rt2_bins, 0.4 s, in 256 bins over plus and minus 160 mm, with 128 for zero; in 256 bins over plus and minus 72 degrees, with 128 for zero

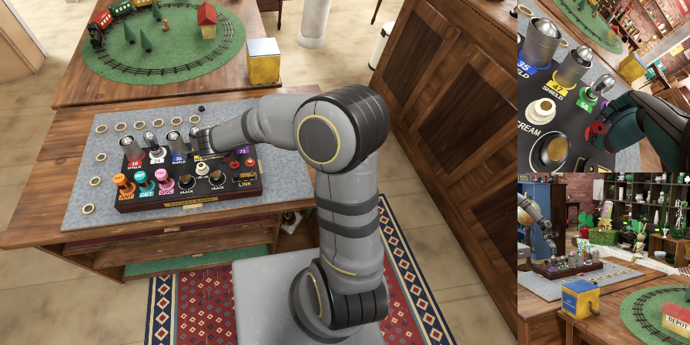R 481 178 121, 0 0 -100, 97 -25 0, 19, tips 13 22 104, 18 53 105, 3 53 105. Base. Head -9 56. Camera 10 148 725, 55 -8 -83, -15 -99 0

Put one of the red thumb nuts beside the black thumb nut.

0 133 120 124 128 127 127 242 128 128 128 128 128 128 128 128 128 128 128 128 128 128
